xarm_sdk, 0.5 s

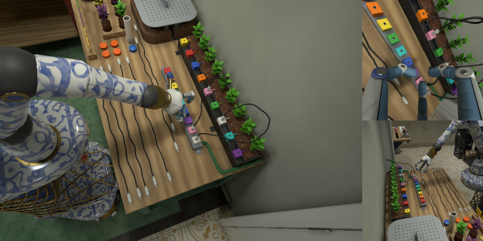R 614 -36 150, 63 11 -77, 47 -84 27, 26, tips 0 -21 132, 18 10 133, -18 10 133. Base. Camera 379 -404 929, 23 36 -90, 93 -35 9
arm.set_servo_cartesian([613.9, -35.8, 150.1, 160.7, -35.6, 40.7])
arm.set_gripper_position(157)
arm.move_thumb(0.0, -21.5, 132.4)
arm.move_index(18.3, 10.5, 132.9)
arm.move_middle(-18.2, 10.3, 132.6)
base.move(0.0, 0.0, 0.0)

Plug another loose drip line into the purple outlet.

arm.set_servo_cartesian([556.6, -110.2, 105.3, 167.4, -13.9, 69.2])
arm.set_gripper_position(156)
arm.move_thumb(0.0, -21.5, 132.9)
arm.move_index(18.7, 11.0, 132.7)
arm.move_middle(-17.8, 10.4, 132.7)
base.move(0.0, 0.1, 0.0)
